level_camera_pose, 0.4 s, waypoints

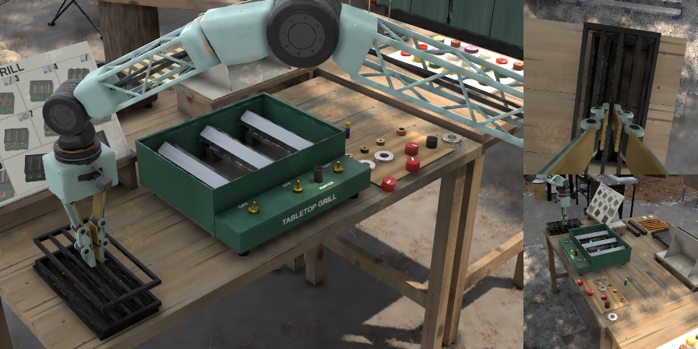R -369 956 1290, -1 100 0, -77 -1 -64, 7. Base. Camera 1043, -1 51 86, 100 2 0
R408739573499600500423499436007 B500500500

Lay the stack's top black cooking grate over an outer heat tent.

R427717602500600500423500436000
